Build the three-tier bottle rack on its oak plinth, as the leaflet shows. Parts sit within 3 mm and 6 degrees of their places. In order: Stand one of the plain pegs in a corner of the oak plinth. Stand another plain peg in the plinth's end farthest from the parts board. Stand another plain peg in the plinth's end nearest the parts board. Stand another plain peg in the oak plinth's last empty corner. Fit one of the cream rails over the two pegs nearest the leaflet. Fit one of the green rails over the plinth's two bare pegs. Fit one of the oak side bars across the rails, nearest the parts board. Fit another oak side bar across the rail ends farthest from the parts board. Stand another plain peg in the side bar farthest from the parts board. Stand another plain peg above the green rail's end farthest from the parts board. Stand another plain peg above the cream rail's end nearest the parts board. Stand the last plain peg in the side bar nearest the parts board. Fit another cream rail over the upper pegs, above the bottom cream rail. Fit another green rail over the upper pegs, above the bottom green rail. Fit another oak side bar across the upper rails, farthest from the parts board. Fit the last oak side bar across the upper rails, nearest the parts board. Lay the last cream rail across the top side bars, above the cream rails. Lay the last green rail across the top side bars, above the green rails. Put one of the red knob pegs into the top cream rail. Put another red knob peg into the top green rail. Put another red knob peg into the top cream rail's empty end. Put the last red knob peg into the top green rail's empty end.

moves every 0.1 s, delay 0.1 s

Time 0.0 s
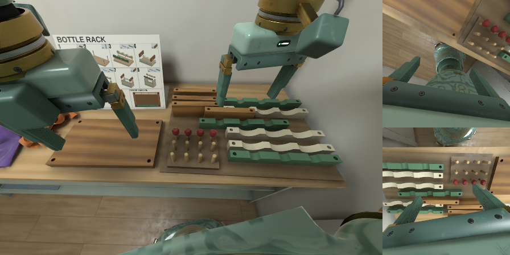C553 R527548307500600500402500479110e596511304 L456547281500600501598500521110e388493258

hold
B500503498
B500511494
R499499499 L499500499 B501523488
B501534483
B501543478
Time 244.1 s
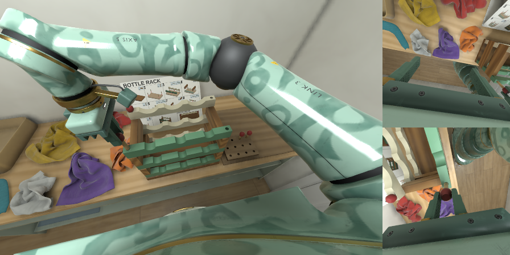C553 R447577300502600501522501402024e516532314 L363547311500600501598499521110e365515242

R500516500
R500515500
R500512500
R501511501
R501510501
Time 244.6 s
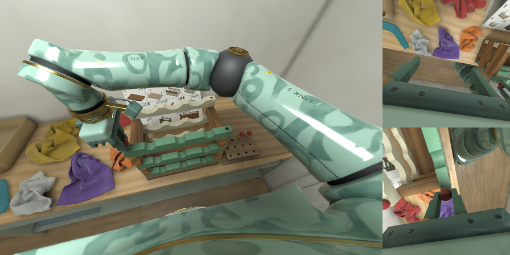C553 R447584300501600501522501402024e516537314 L363547311500600501598499521110e365515242

R500510500
R500512500
R500509500501501500500
hold
hold
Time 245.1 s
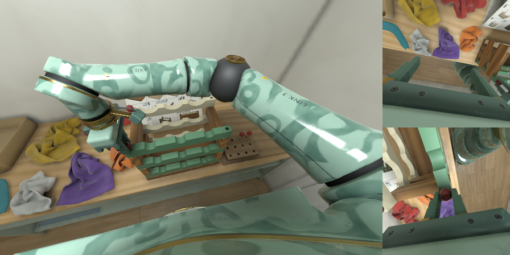C553 R447589300501600501521501402024e516541314 L363547311500600501598499521110e365515242

hold
R500501500500500500516
hold
hold
hold
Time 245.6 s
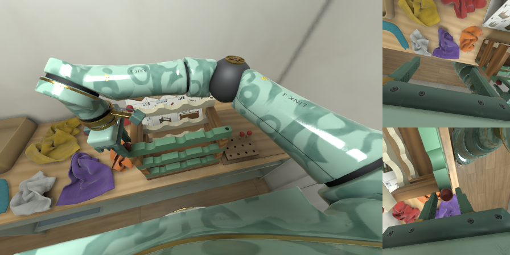C553 R447590300501600502521501402040e516541314 L363547311500600501598499521110e365515242

R501498500
R501490500
R503482501500500500503
R513476505
R526477510500500500495
R540486516
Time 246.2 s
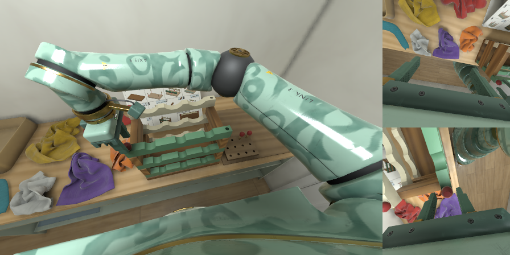C553 R448585301501600502521501402043e519537315 L363547311500600501598499521110e365515242

R549497521e547503518
R553502523500500500504e552507516
R554503523
R554503522
R554504522
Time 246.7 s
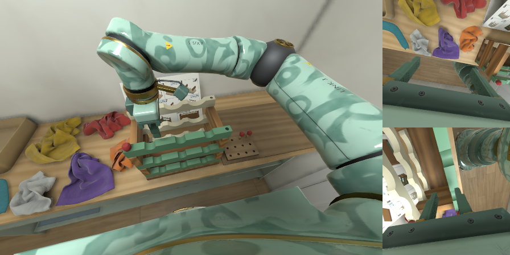C553 R473580311500600502521502402037e543537323 L363547311500600501598499521110e365515242

R553504522
R554503522
R554503522500499499500
R554503523
R554504522
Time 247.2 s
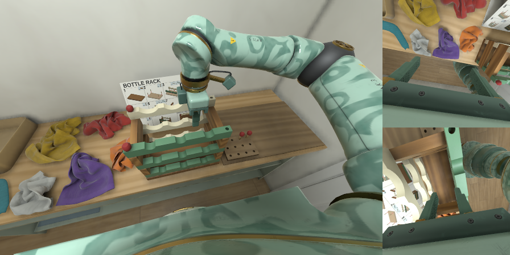C553 R502582323500600501521501402037e573537322 L363547311500600501598499521110e365515242

R554506522
R551513521
R548521520
R543531518
R538538516
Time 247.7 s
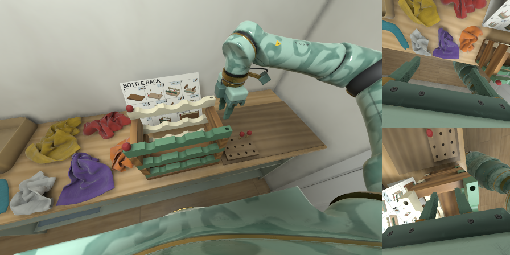C553 R529588334501600501522501402037e597539313 L363547311500600501598499521110e365515242

R535543515
R534544514
R533545513
R533544514
R533545514
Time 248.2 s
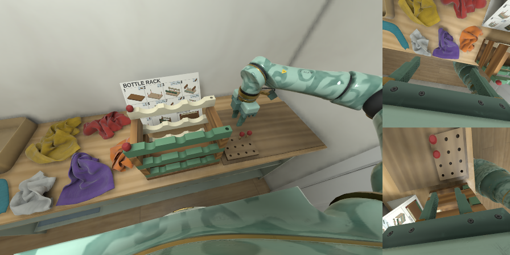C553 R547610342501600500522500402037e607548304 L363547311500600501598499521110e365515242

R531543513
R528539512
R524535510
R515527506
R506518503
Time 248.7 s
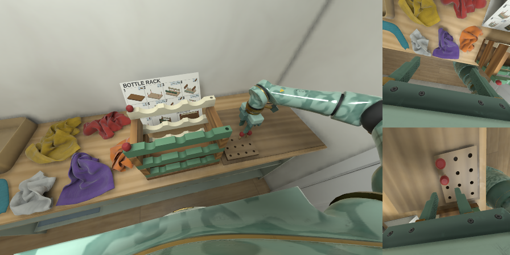C553 R563632349501600500522500403037e610555299 L363547311500600501598499521110e365515242

R501509502
hold
R500499500500500501500
R500499499
hold
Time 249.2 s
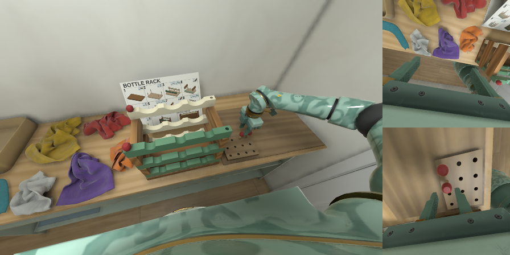C553 R565637350501600501522500403037e610558299 L363547311500600501598500521110e365515242

hold
hold
R500509499
R501517499
R501520499
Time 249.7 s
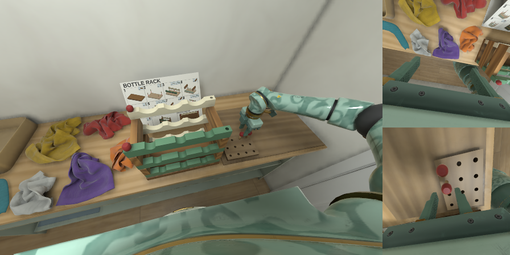C553 R565640350500600500522500403037e610558299 L363547311500600501598500521110e365515242

R500517500
R500511499
hold
hold
R500499500500500499463
